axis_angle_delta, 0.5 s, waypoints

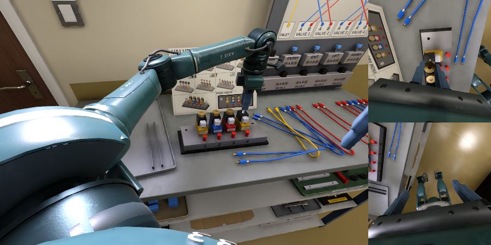R 349 -51 1206, 0 0 -100, 0 -100 0, 110. L 583 250 1042, 2 -2 -100, -80 -60 0, 25. Base. Head 46 40. Camera 89 60 1355, 54 55 -64, 72 -70 0

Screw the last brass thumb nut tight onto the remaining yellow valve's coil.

right position: 0.0 0.0 0.0
left position: 0.1 -0.2 -1.9; rotation: -0.81 -0.58 0.02 3.9; gripper: 0.1
base: 0.0 0.0 0.0
head: -0.1 0.0
